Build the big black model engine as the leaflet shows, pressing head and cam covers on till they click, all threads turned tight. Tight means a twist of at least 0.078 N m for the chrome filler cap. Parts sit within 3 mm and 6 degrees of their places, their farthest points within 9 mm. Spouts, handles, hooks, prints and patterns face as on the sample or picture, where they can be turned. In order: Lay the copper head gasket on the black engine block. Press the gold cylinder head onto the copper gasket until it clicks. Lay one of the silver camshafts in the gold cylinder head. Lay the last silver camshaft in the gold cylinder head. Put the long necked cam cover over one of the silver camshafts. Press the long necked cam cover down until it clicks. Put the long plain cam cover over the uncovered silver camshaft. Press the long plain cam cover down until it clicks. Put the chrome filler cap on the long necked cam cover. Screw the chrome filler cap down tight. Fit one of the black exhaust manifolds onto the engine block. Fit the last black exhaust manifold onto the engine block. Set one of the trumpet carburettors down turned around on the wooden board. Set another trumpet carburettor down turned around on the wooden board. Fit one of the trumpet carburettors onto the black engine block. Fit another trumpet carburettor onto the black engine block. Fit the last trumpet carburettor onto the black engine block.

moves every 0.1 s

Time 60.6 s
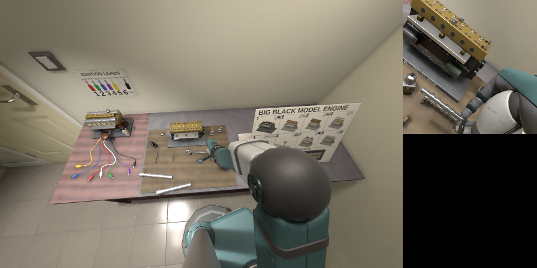C560 R509678329489599499492500600000t515536624i516557626m506544571e529550261 E571560

R493444529
R491450539
R489460547
R487475556
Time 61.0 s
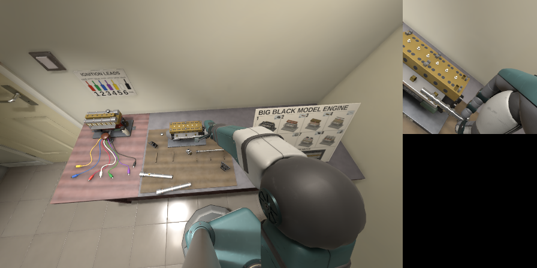C560 R505659346489599499492500600000t515536624i516557626m506544571e530545255 E571560

R486489561
R486497562
R487500559
R490501547501500500500t501503500m500500499
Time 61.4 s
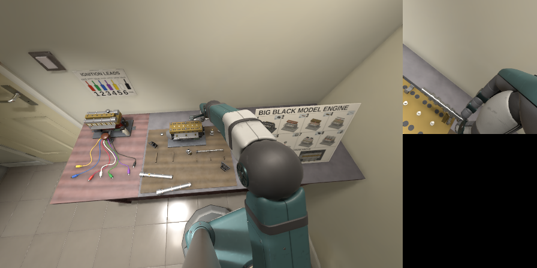C560 R499657370489599498492501600000t515536624i516557626m506544571e528557267 E571560

R493501534
R496500518
R499500507
hold
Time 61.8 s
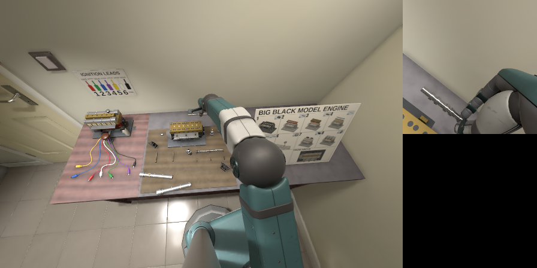C560 R498657377489599499492500600000t515535625i516557626m506544570e526565273 E571560

hold
hold
R500500499
B500500495
B500500482
